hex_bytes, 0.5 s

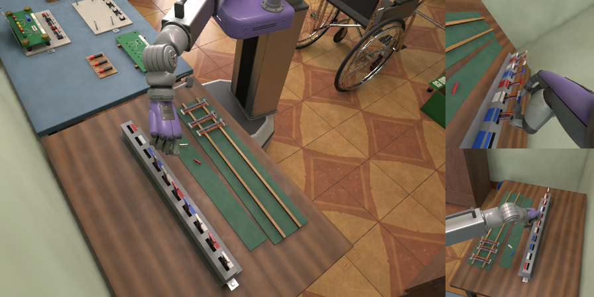R -107 660 458, -26 94 -21, 44 -8 -90, 3, tips 18 30 104, 19 64 105, 7 32 70, -8 29 64, -17 31 56. Base. Camera 1593, 6 81 58, 100 -7 0

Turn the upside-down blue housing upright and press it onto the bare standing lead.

72478987B77B7366CDFF6800800800800800800800800800800800800800800800800800800
